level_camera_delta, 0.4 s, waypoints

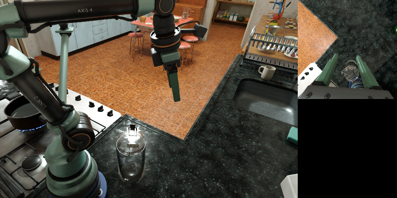R 82 277 441, 25 96 12, 11 9 -99, 53. Camera 627, 2 58 82, 100 -4 0

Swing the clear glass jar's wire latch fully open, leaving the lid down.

R425552509500508512465
